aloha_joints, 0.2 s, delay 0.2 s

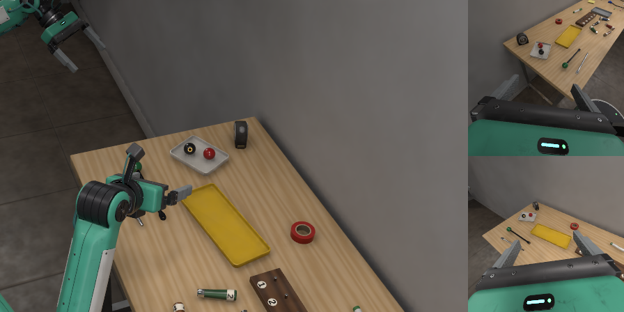R joints 26 49 13 132 -106 82 -3, 525 -321 322, 75 48 -45, 60 -79 15, 110. L joints 32 57 -10 110 -86 73 -31, 595 321 232, 46 -67 -58, -85 -51 -9, 110. Torso joints 638. Camera 90 -1257 1265, 42 65 -64, 87 -48 8
[0.563, 0.996, -0.169, 1.924, -1.509, 1.280, -0.547, 1.00, 0.447, 0.862, 0.227, 2.305, -1.842, 1.434, -0.058, 1.00, 0.638]

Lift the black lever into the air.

[0.561, 0.997, -0.167, 1.926, -1.508, 1.281, -0.546, 1.00, 0.448, 0.866, 0.223, 2.305, -1.842, 1.432, -0.056, 1.00, 0.682]
